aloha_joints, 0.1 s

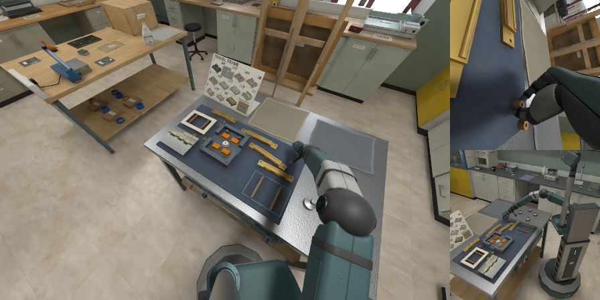R joints -62 65 65 7 -38, 421 663 34, 42 1 -91, -2 100 0, 5, tips 15 33 124, 16 61 126, 6 44 67. Torso joints 690. Base. Head 84 56. Camera -52 244 770, 6 55 -83, 99 -10 0
[-1.084, 1.127, 1.129, 0.128, -0.657, 0.05, 0.015, 0.033, 0.124, 0.016, 0.061, 0.126, 0.006, 0.044, 0.067, 0.690, 0.000, 0.000, 0.000, 1.466, 0.978]

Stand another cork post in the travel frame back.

[-1.125, 1.036, 1.239, 0.101, -0.658, 0.00, 0.016, 0.041, 0.122, 0.017, 0.053, 0.123, 0.006, 0.044, 0.065, 0.690, 0.000, 0.000, 0.001, 1.466, 0.978]
